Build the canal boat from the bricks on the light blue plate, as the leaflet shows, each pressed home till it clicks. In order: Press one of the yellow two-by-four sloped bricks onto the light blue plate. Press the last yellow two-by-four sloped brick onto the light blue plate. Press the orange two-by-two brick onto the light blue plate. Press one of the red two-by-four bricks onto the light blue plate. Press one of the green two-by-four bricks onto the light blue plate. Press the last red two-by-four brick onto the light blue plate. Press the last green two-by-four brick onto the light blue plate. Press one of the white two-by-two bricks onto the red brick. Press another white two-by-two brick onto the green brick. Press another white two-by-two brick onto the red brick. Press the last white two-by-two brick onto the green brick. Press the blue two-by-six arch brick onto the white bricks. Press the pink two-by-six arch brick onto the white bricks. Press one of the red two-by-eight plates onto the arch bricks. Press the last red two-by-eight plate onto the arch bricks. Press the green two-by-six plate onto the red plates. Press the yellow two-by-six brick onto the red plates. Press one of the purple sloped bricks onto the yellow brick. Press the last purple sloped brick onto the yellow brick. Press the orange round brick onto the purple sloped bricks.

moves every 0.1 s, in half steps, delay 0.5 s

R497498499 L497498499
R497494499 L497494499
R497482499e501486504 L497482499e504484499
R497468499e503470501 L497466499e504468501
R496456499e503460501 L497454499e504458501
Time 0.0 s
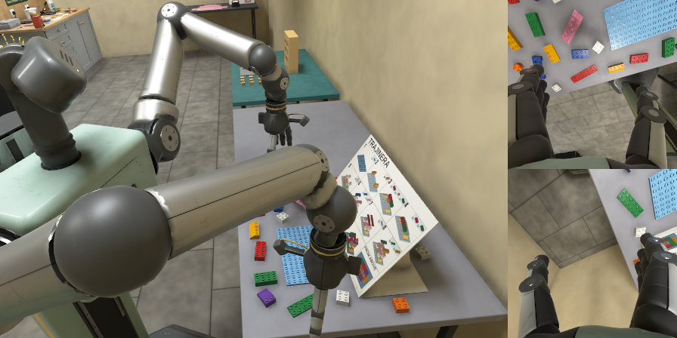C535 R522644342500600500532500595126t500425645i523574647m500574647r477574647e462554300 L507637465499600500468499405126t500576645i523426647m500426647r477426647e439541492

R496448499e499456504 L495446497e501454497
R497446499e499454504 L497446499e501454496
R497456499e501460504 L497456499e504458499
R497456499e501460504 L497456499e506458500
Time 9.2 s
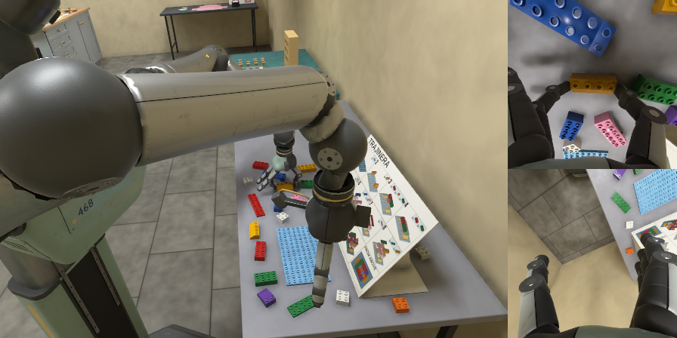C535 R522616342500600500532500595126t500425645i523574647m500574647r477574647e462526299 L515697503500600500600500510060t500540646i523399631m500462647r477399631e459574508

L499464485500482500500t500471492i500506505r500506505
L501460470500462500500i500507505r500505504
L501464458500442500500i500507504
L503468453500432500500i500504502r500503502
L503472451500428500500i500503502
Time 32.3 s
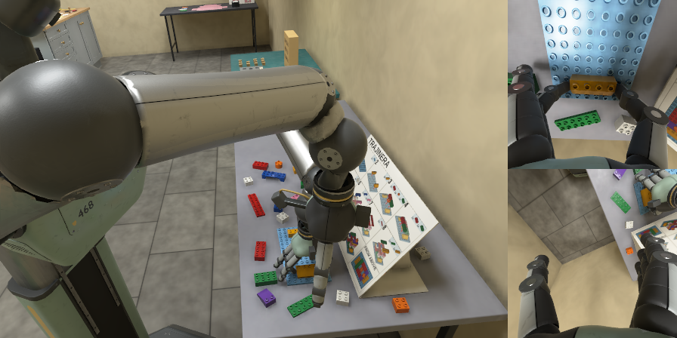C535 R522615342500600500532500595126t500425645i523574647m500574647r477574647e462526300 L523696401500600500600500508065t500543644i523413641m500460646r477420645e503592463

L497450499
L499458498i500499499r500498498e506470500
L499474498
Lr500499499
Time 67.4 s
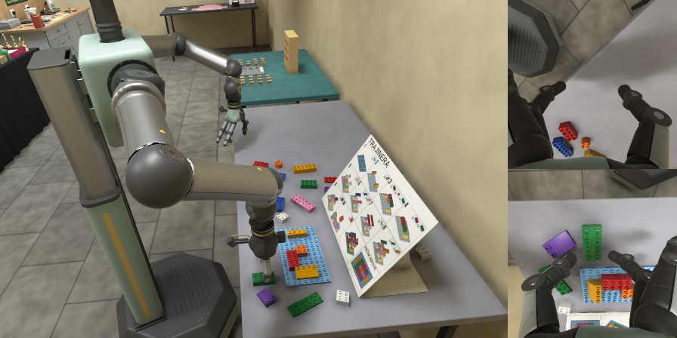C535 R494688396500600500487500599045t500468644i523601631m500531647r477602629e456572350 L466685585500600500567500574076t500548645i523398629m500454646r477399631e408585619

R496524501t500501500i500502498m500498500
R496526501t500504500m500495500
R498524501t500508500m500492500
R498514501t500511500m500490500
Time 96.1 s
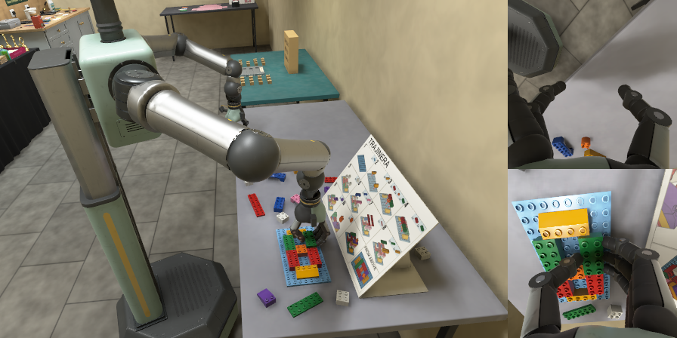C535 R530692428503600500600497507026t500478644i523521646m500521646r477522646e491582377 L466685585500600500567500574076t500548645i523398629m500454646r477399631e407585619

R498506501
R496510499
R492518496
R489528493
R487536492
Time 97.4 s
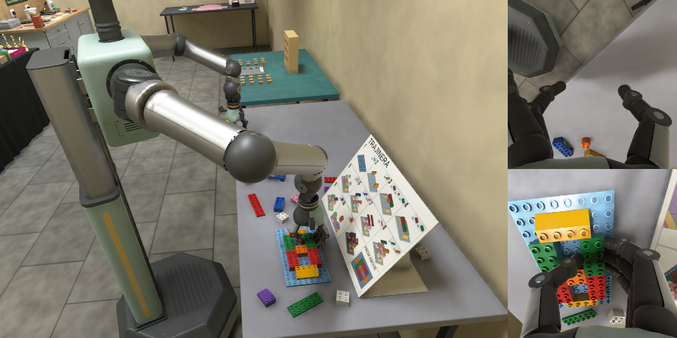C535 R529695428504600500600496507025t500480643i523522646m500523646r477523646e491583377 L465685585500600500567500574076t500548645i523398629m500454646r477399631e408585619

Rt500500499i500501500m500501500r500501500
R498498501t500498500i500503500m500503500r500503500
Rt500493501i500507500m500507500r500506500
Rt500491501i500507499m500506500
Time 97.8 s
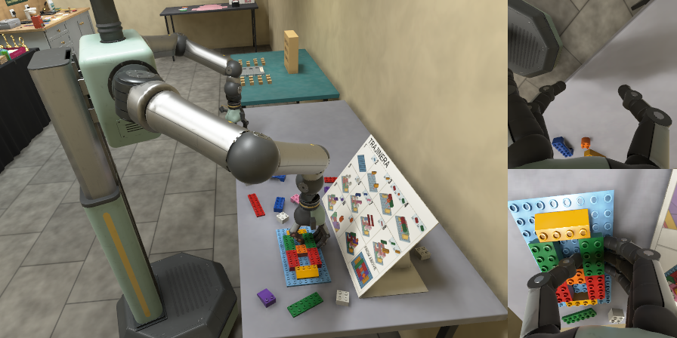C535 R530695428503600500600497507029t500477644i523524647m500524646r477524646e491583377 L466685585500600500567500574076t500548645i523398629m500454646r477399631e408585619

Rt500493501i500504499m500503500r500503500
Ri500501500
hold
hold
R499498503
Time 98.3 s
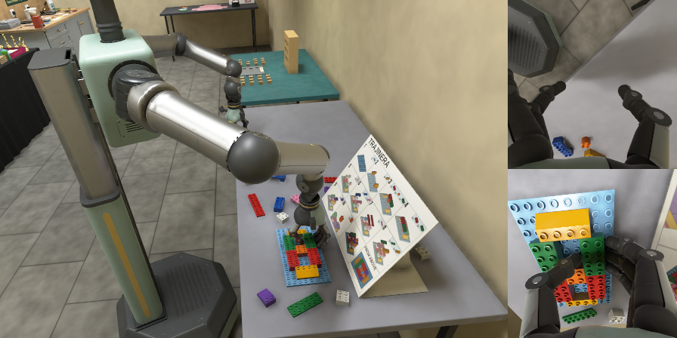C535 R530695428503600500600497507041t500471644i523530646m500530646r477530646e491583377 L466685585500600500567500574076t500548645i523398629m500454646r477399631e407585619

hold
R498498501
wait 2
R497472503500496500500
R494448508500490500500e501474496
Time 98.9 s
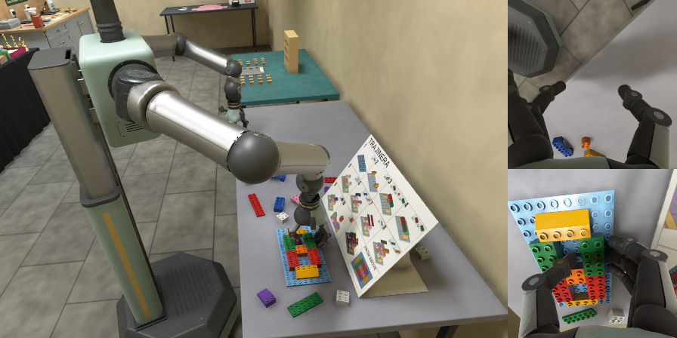C535 R530695428503600500600497507044t500469644i523530647m500530646r477530646e491583378 L466685585500600500567500574076t500548645i523398629m500454646r477399631e407585619

R490442520501476502500e504474501
R487452530499462503500
R487468530499462503500
R489482525499470504500
R493492511501484502500
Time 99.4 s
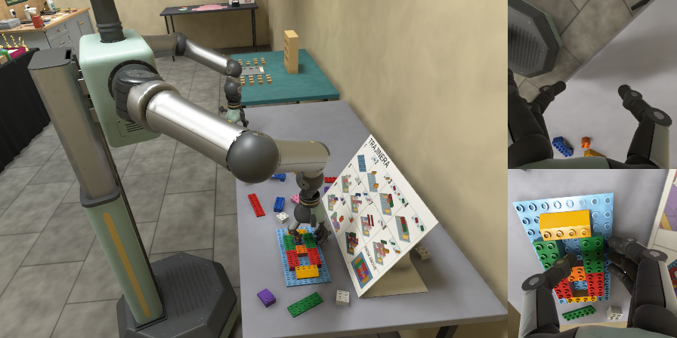C535 R529689429503600500599497511044t500469644i523530647m500530646r477530646e491580377 L466685585500600500567500574076t500548645i523398629m500454646r477399631e407585619

R497496503
R497498499500500500500
R498498501
Rr500500501
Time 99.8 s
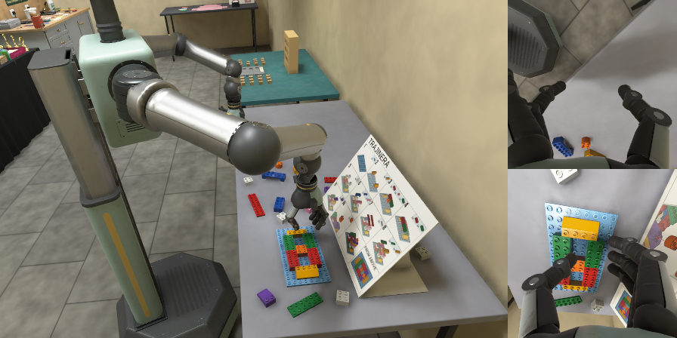C535 R527682435500600500593500536044t500469644i523530647m500530646r477530646e493578378 L466685585500600500567500574076t500548645i523398629m500454646r477399631e407585619

Rt500493503i500510502m500506502r500511503
Rt500479505i500531502m500520504r500533502
Rt500465503i500553494m500534502r500553494
Rt500466499i500557483m500536498r500556482
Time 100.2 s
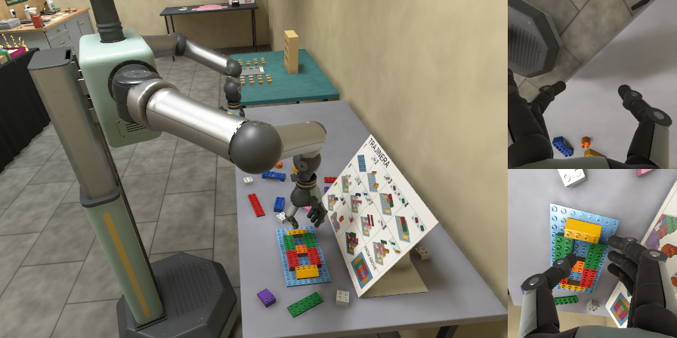C535 R527682436500600500593500538044t500469644i523530647m500530646r477530646e493578378 L466685585500600500567500574076t500548645i523398629m500454646r477399631e407585619

Rt500473495i500536485r500533486
Rt500485496m500512497r500516491
Ri500510492r500509494
Rr500508494
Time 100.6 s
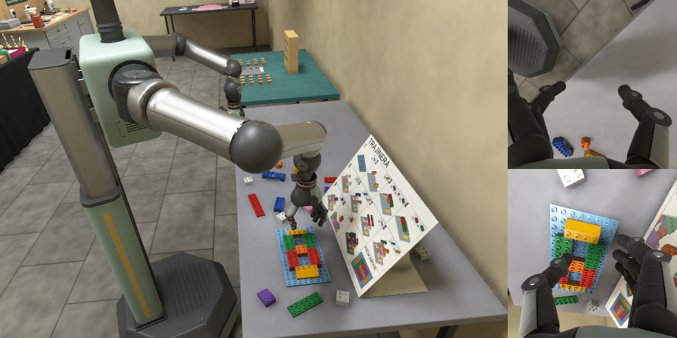C535 R527682436500600500593500538080t500451649i523560649m500549650r477562649e493578379 L466685585500600500567500574076t500548645i523398629m500454646r477399631e407585619

R496498501500498500500t500500499m500499499
R492500509500486500500t500505500m500495500
R485500518500468500500t500508500m500492500
R481500525500450500500t500510500m500491500
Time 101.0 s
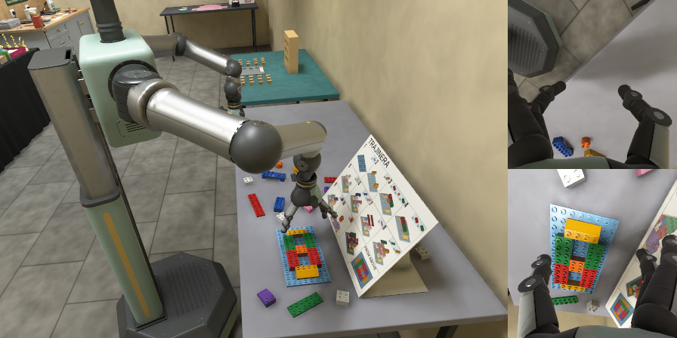C535 R527682436500600500593500538126t500426646i523597634m500573647r477598634e493578379 L466685585500600500567500574076t500548645i523398629m500454646r477399631e407585619

R480500528501436497500t500510500m500490500
R478500528502428499500t500508499m500490499e512498517
R479500524500426500500t500506499m500489499e512496517
R482500523502426499500t500506499m500489500e512494517
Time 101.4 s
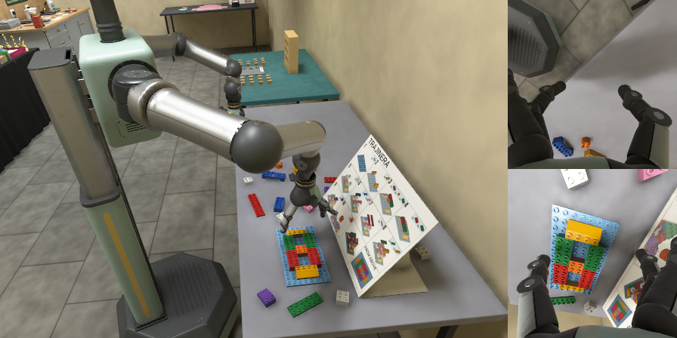C535 R525682438500600500588500548120t500430646i523602630m500568647r477601631e493578379 L466685585500600500567500574076t500548645i523398629m500454646r477399631e407585619

R485500520502428499500t500506499m500489500
R487500519502426499500t500507500m500489501
R485500518502428499500t500508500m500489500
R484500516500426500500t500509500m500489500
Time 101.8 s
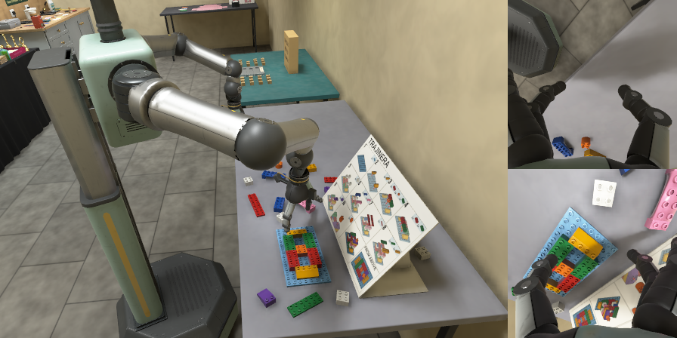C535 R521682444500600501552499585097t500440645i523602629m500555646r477601631e495578382 L466685585500600500567500574076t500548645i523398629m500454646r477399631e407585619

R486500515500426500500t500509500m500489500
R489500516502428499500t500509500m500495500e513490521
R491502516502428499500t500509500m500496500e513488521
R490500514501428502500t500509500e510498518
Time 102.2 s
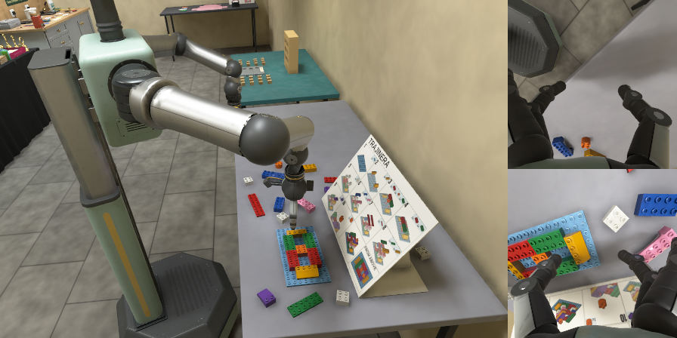C535 R518683448500600502492498600074t500448645i523602629m500540647r477601631e497577384 L466685585500600500567500574076t500548645i523398629m500454646r477399631e407585619

R487500513501424502500t500510500m500498500e511500520
R489502512500426500500t500503500m500494499r500501499e510498518
R489500512500428500500t500511498i500497503m500481495r500499501e511498520
R490500514500428500500t500502500i500501500m500501500r500501499e511494520
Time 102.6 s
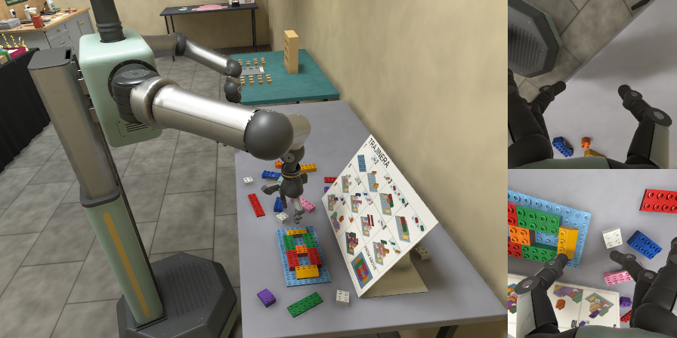C535 R516683451499600502447497585058t500457645i523602629m500533647r477601630e499576388 L466685585500600500567500574076t500548645i523398629m500454646r477399631e407585619

R489500512501428502500t500502500m500506501r500502498e512492523 Le502506499
R489500512501424502500e511492521
R491500511500426500500e512492523
R491500511500426500500r500503497
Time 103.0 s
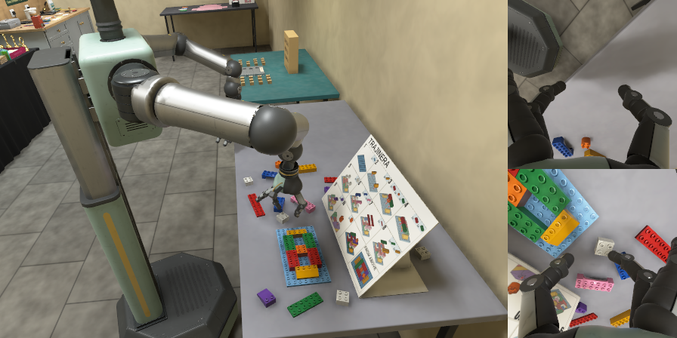C535 R514683454497600501410497543043t500465645i523602630m500525645r477601631e501575391 L466685585500600500567500574076t500548645i523398629m500454646r477399631e408585619

R491502509501428502500i500502498
R491502509501434502500
R492508507500444500500
R493516504500464500500
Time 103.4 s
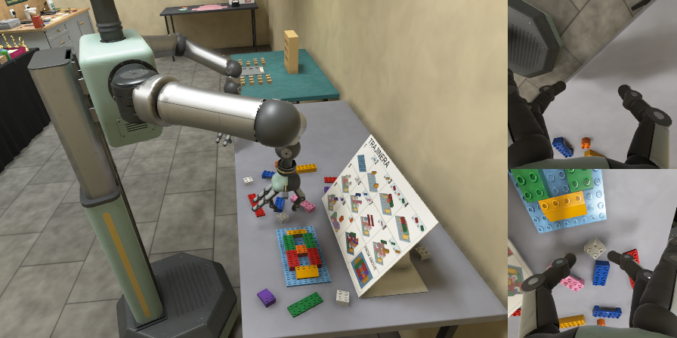C535 R512684457496600499401496489046t500467645i523601630m500530646r477600631e504573396 L466685585500600500567500574076t500548645i523398629m500454646r477399631e407586619

R496522501500480500500
R497516499
hold
hold
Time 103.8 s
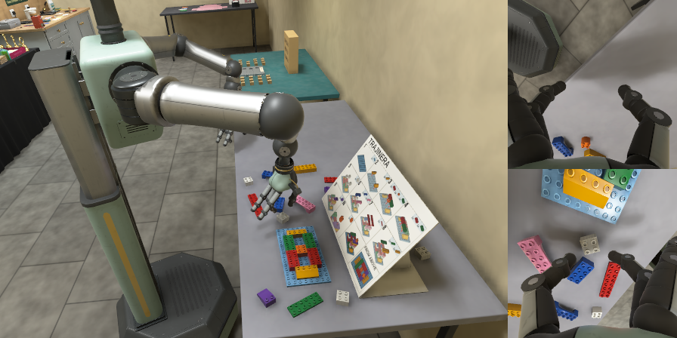C535 R511685459496600497418495443046t500467645i523601631m500531646r477601631e505573400 L466685585500600500567500574076t500548645i523398629m500454646r477399631e407586619

hold
R498498501
R498502501
R500516500
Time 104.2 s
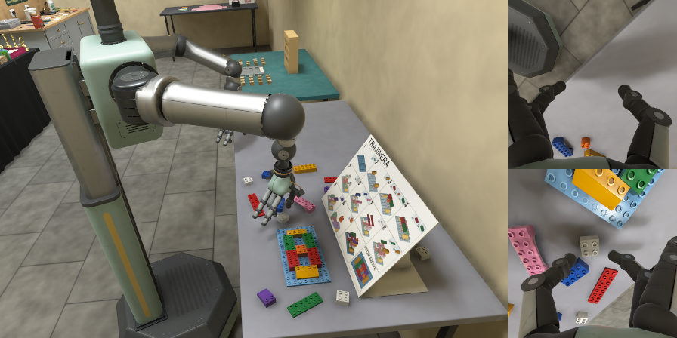C535 R510688459496600497424495436046t500467645i523601631m500531646r477601631e506575401 L466685585500600500567500574076t500548645i523398629m500454646r477399631e407586619

R502532499t500501500i500502498m500499500r500502498
R502534499501502497500t500505500m500495500
R500528500t500508500m500492500
R497516499t500511500i500502498m500490500
R497504499500500500500t500511500m500490500
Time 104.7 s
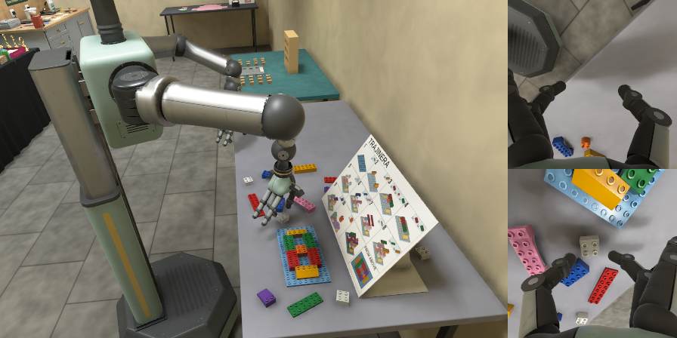C535 R510690459496600497423495436046t500467645i523601631m500531646r477601631e506575402 L466685585500600500567500574076t500548645i523398629m500454646r477399631e407586619

Rt500506499i500501499m500490498r500502498
Rt500515494i500499501m500476490r500499501
Rt500524489i500496503m500463480r500496503
Rt500525488i500494505m500463479r500494505
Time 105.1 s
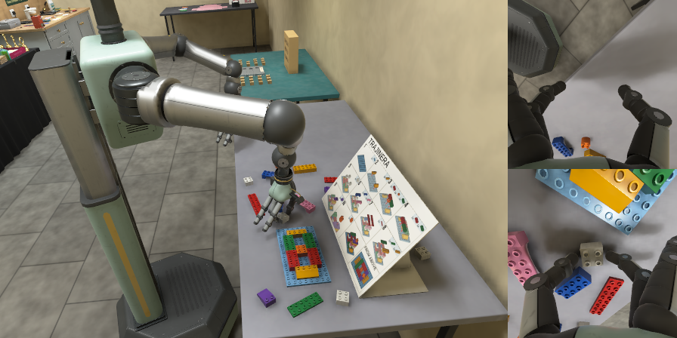C535 R511696460497600497423496437033t500473645i523600631m500524646r477600632e506579403 L466685585500600500567500574076t500548645i523398629m500454646r477399631e407586619

R499496498t500526488i500493505m500461479r500494505
R504476488500504500500i500493505r500493505
R509454472500510500500t500525489r500495503
R521442442500518500500i500494504r500496502
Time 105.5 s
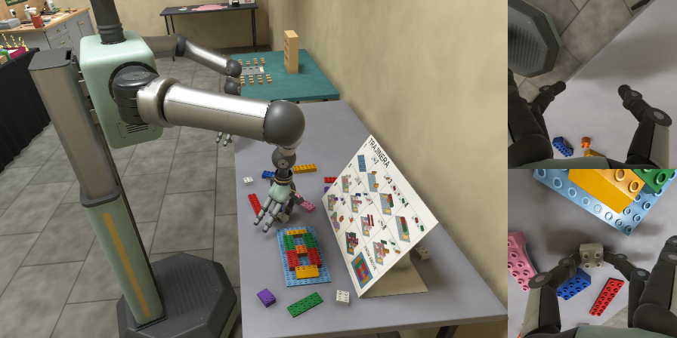C535 R511696460497600497423496437025t500477644i523598633m500520646r477598633e506579403 L466685585500600500567500574076t500548645i523398629m500454646r477399631e407586619

R532444413500528500500r500496502
R539462396500536500500r500494503e456476418
R544480391500538500500r500493504
R547492387500538500500
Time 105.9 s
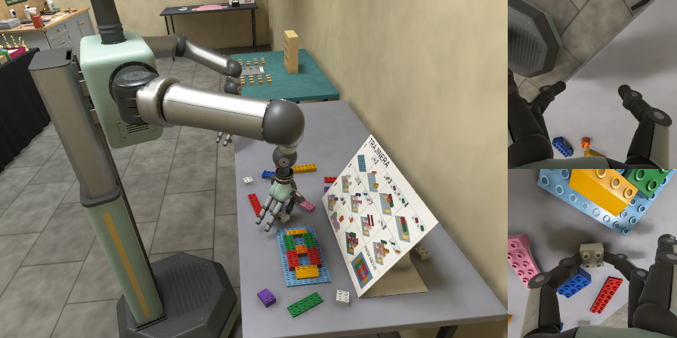C535 R512691457497600497421496439025t500478644i523590639m500520646r477590639e505576399 L466685585500600500567500574076t500548645i523398629m500454646r477399631e407586619

R547496387497538499500i500499500r500495502
R540496398497536499500
R535500408499532498500i500499501
R523512437500520500500i500497502r500499501
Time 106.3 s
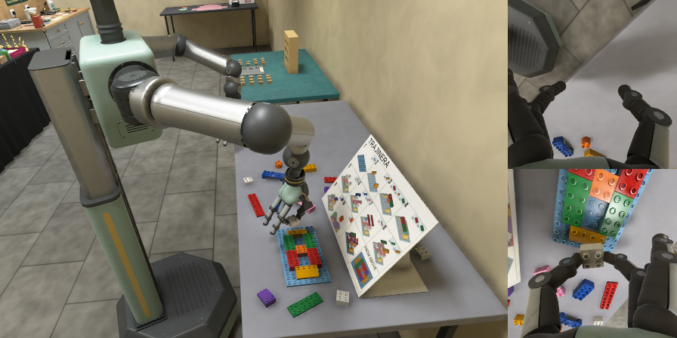C535 R520683436496600498408496460025t500478644i523586642m500520646r477584642e495571381 L466685585500600500567500574076t500548645i523398629m500454646r477399631e407586619

R512520466500512500500i500498501
R505514490i500502499
R499504498i500501499
hold
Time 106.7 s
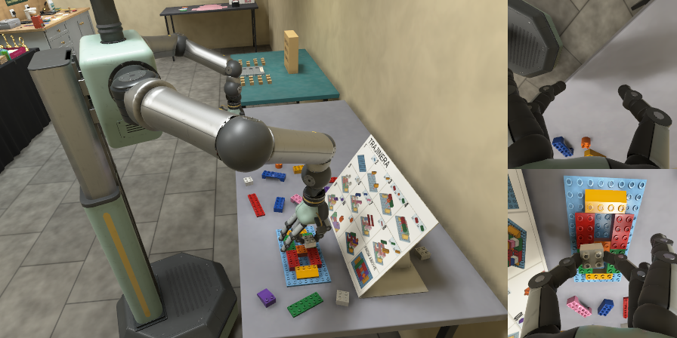C535 R530683413496600499401496486025t500478644i523585642m500520646r477579645e486573371 L466685585500600500567500574076t500548645i523398629m500454646r477399631e407586619

R496498501497500499500i500501499
Ri500499500
Ri500497501
hold
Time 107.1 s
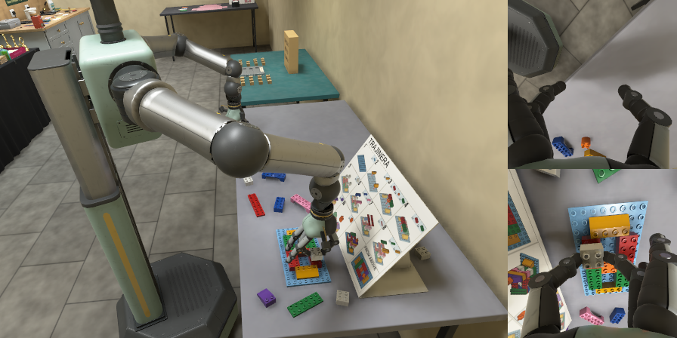C535 R532686409496600499400496492025t500478644i523585642m500520646r477578645e486574370 L466685585500600500567500574076t500548645i523398629m500454646r477399631e407586619

R498504501i500496502
R498510501
R498510501
R498506501
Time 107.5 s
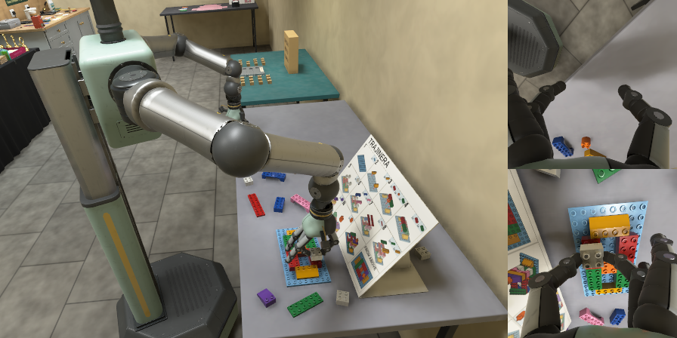C535 R532686409496600498400496492025t500478644i523582643m500520646r477578645e486574371 L466685585500600500567500574076t500548645i523398629m500454646r477399631e407586619

hold
hold
hold
R497500499
R497502499
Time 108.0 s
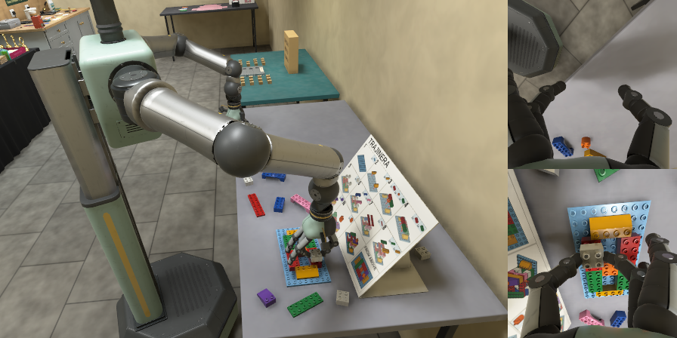C535 R532688409496600498400496492025t500478644i523579645m500520646r477578645e487574371 L466685585500600500567500574076t500548645i523398629m500454646r477399631e407586619

R497504499
R498506501
R496512499
R493516498
R492520496
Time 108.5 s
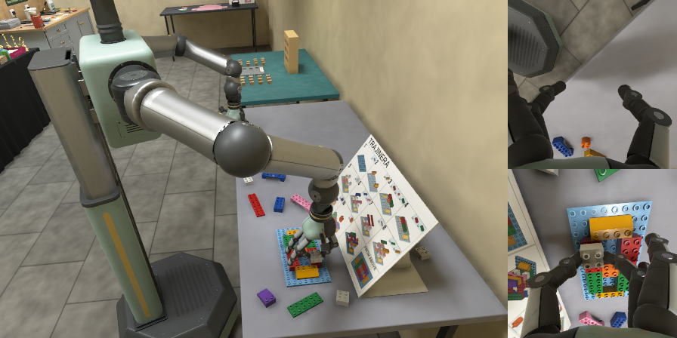C535 R532689409496600498400496492025t500478644i523579645m500520646r477578645e487575371 L466685585500600500567500574076t500548645i523398629m500454646r477399631e407586619

R491518497
R491518497501498502500
hold
hold
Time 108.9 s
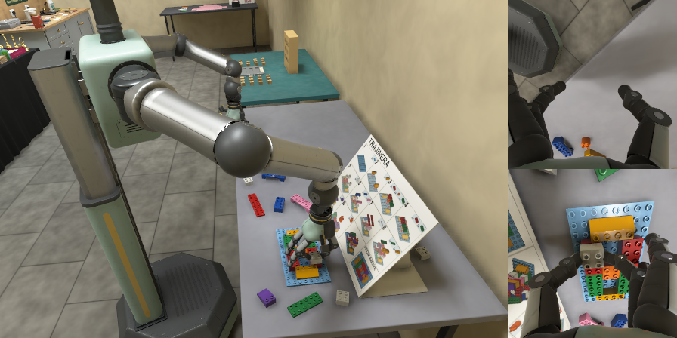C535 R532690409497600498400497492024t500478644i523579645m500520645r477578645e487575372 L465685585500600500567500574076t500548645i523398629m500454646r477399631e407586619

R493510498t500520493i500499500m500470487
R496504499t500507498m500489497
R496502499t500499500i500501500m500499500
R496500501i500501500m500499500
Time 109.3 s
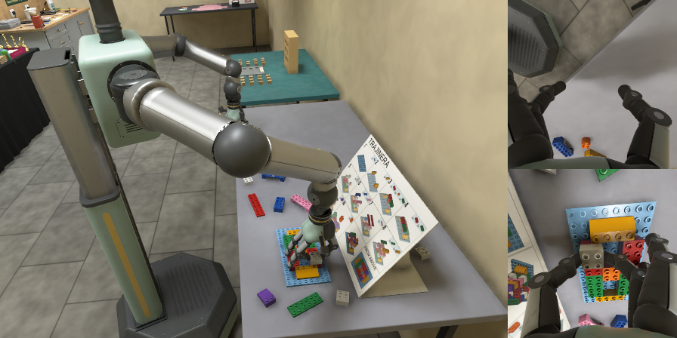C535 R531691409497600499400497491024t500478644i523579645m500520645r477578645e487575372 L465685585500600500567500574076t500548645i523398629m500454646r477399631e407586619

R496500501500500500500t500499500m500499500
Rm500500499
R498498501t500498500m500502500
Rt500494500i500508496m500507500r500508496
Rt500492501i500513492m500509501r500514492
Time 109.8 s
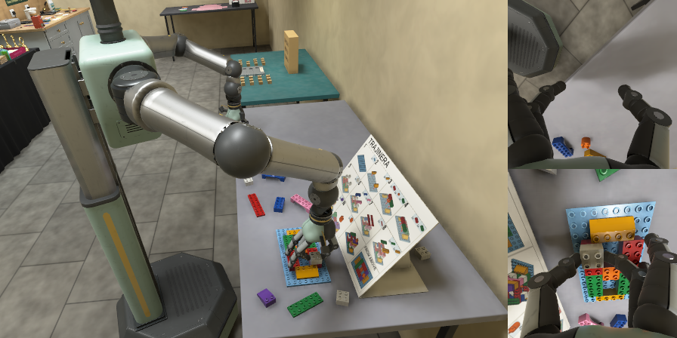C535 R531690409496600499400496491028t500476644i523579645m500522646r477578645e487575372 L466685585500600500567500574076t500548645i523398629m500454646r477399631e407586619

Rt500494501i500514492m500506501r500517489
R497494499t500498501i500512491m500502501r500515489
R497472499t500499500i500511491m500501500r500511491
R499450498500498500500t500499500i500508493r500507494
R504448492500490500500i500506495r500504497
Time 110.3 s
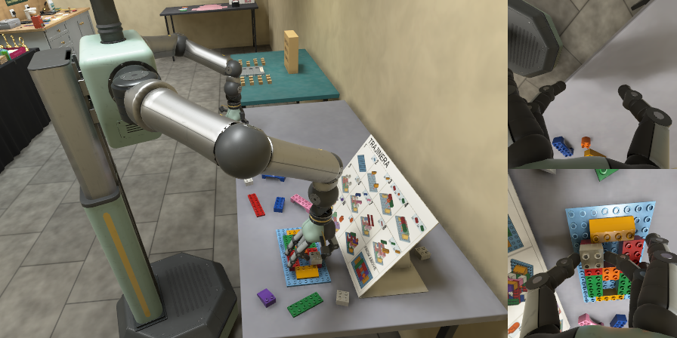C535 R531690409496600499400496491036t500472644i523583643m500526646r477582644e487575372 L466685585500600500567500574076t500548645i523398629m500454646r477399631e407586619

R506462481500476500500
R515484463500456500500r500501499
R523498450500438500500
R527506441501428502500
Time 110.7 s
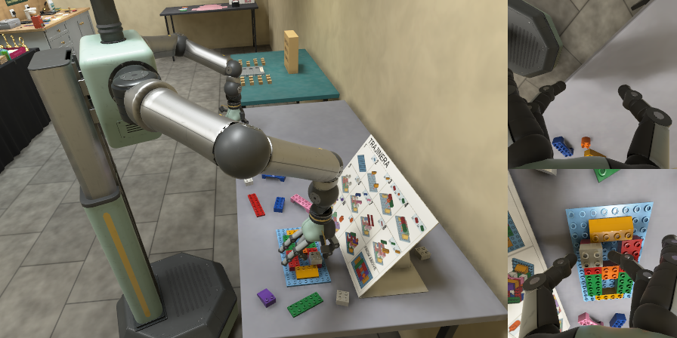C535 R532685408496600499401496491044t500468645i523599631m500530647r477600631e485574370 L466685585500600500567500574076t500548645i523398629m500454646r477399631e407586619

R528508438500426500500
R528510438500424500500
R527510436500422500500
R525510441500428500500
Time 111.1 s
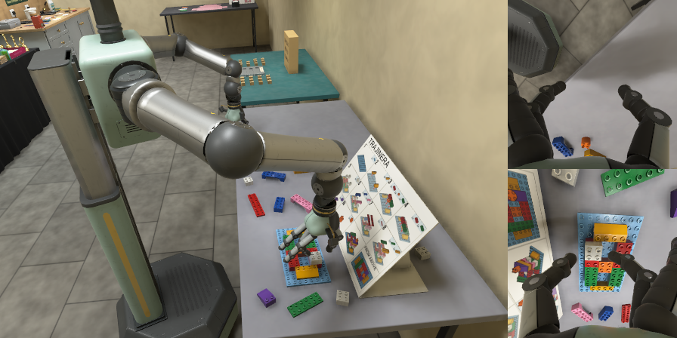C535 R534681403497600498406496466045t500468645i523602629m500531646r477602629e483573368 L466685585500600500567500574076t500548645i523398629m500454646r477399631e407586619

R521512451500438500500
R514520466500456500500
R506524481500476500500
R500516494
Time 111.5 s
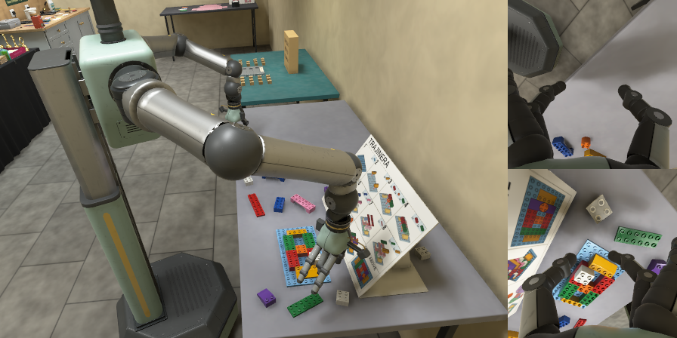C535 R542683387497600497444496417045t500468645i523602629m500531646r477602629e484573368 L466685585500600500567500574076t500548645i523398629m500454646r477399631e407586619

R498504501499498498500
hold
R498496501
R498500501
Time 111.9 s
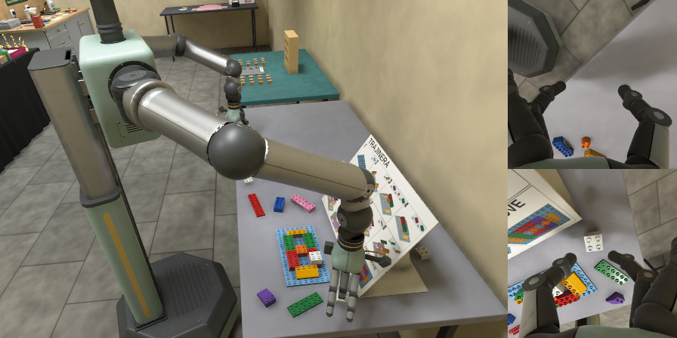C535 R545687379498600496473496404045t500468645i523602629m500531646r477602629e486575370 L466685585500600500567500574076t500548645i523398629m500454646r477399631e407586619

R498514501
R496530501499502498500t500502500m500499500
R496532501t500505500m500495500
R498528501t500509500m500492500
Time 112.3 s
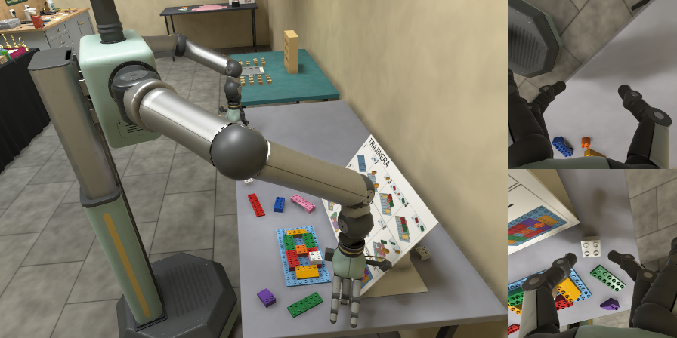C535 R545689379498600496476496403045t500468645i523602629m500531646r477602629e486575370 L466685585500600500567500574076t500548645i523398629m500454646r477399631e407586619

R498514501t500511500m500489500
Rt500503500m500499500
Rt500508498i500498502m500489497r500499501
Rt500517493i500496504m500474489r500497503
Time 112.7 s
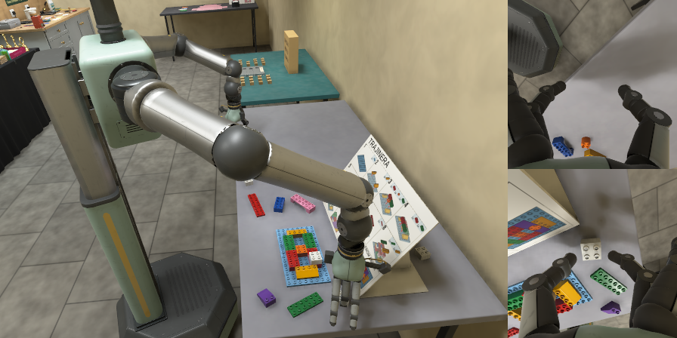C535 R545693379499600496475496403044t500468645i523602629m500530646r477602629e487577371 L466685585500600500567500574076t500548645i523398629m500454646r477399631e407586619

Rt500526488i500494505m500462480r500495504
Rt500526488i500494505m500463480r500494505
R497494503i500494505m500462480r500494505
R493476511500508500500i500493505r500494505
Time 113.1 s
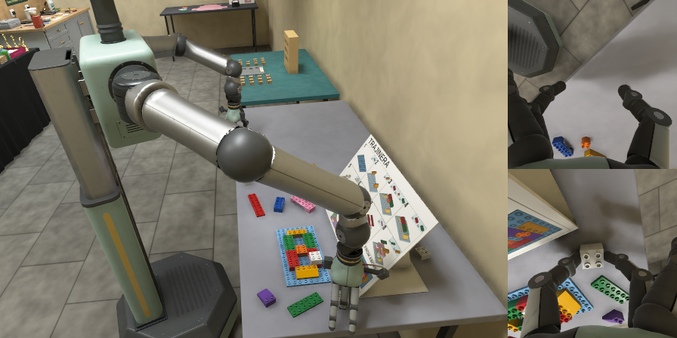C535 R545696379499600496475496403030t500476645i523602629m500523647r477602629e487578372 L466685585500600500567500574076t500548645i523398629m500454646r477399631e407586619

R489456523500520500500i500493505r500493505
R481446544500538500500i500494504r500493504
R471448565500554500500i500494504r500493504
R470448580500562500500r500493504
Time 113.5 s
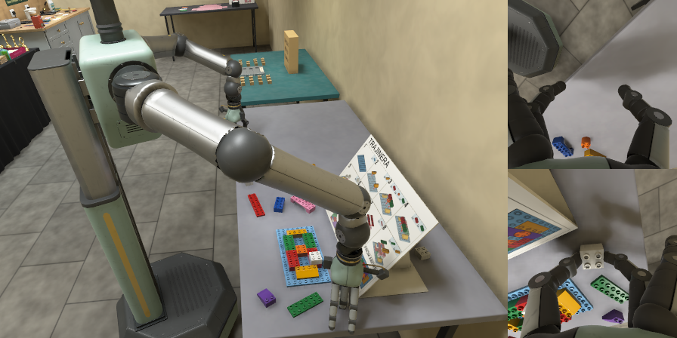C535 R545696379499600496475496403025t500478644i523596635m500521646r477597633e487578372 L466685585500600500567500574076t500548645i523398629m500454646r477399631e407586619

R472452585500564500500r500493504
R472466592500564500500t500525489r500493504
R470482594500564500500r500494503
R472494598500562500500
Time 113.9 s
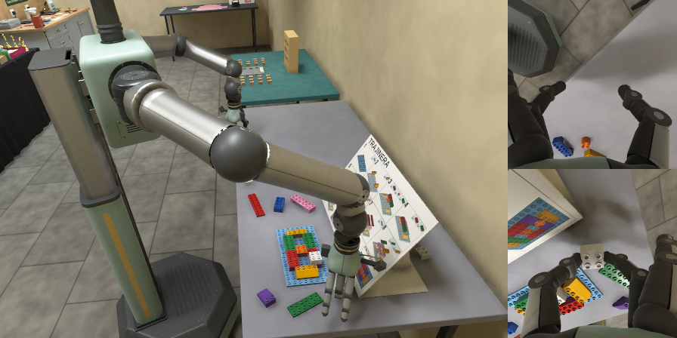C535 R543688386499600497455496411025t500478644i523589640m500521646r477589639e484575368 L466685585500600500567500574076t500548645i523398629m500454646r477399631e407586619

R472502600500560500500
R473512596500554500500e537504542
R476520586500546500500e539506548
R484524560502530499500
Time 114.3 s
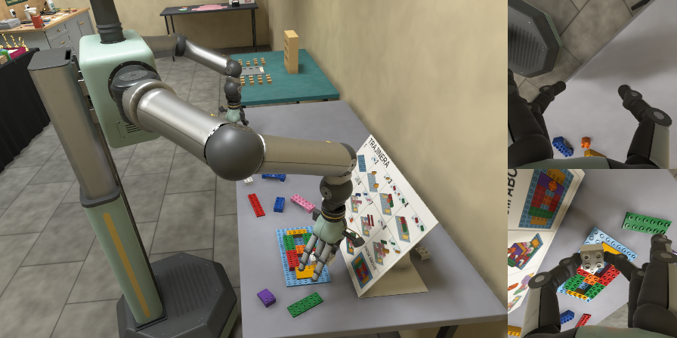C535 R537679405498600497419497441025t500478644i523585642m500521646r477581644e485574370 L466685585500600500567500574076t500548645i523398629m500454646r477399631e407586619

R492528532502516499500
R495520510
hold
hold
